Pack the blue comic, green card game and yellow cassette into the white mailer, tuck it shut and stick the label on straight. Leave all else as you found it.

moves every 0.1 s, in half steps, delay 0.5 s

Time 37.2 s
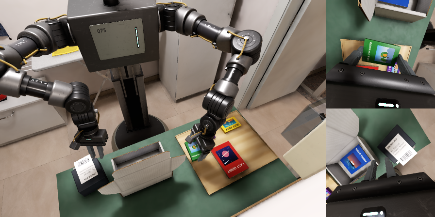C552 R426679327502594467400503502025e378575340 L527691342480598493469501595092e570597394

L388508432
L396516431
L410530438
L442558462
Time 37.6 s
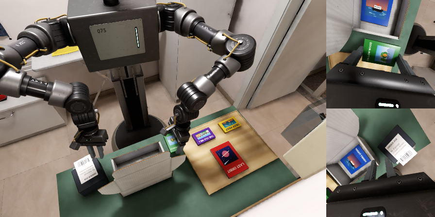C552 R426679327502594467400503502025e378575340 L499690346480598493464500593092e558598385

L477580482
L498588496
L504582500
L504562502
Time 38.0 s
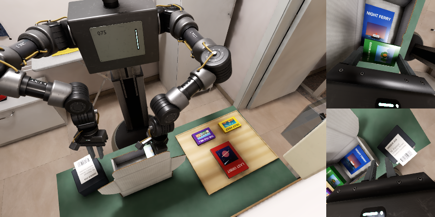C552 R426679327502594467400503502025e378576340 L480692334480598493463499593092e541600376

L502544502500500500510
L500522500
L500508500
hold
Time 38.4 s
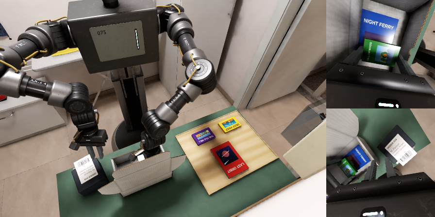C552 R426679327502594467400503502025e378576340 L474708330480598493462499593092e530611373

hold
hold
hold
L500458500
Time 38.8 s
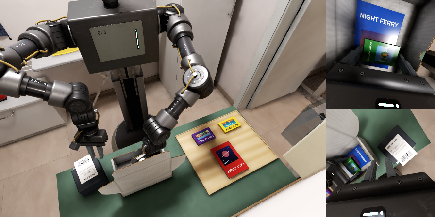C552 R426679327502594467400503502025e378576340 L475716330480598493463499593102e528618373

L500418500
L502392500
L510402507500500498497
L541424521
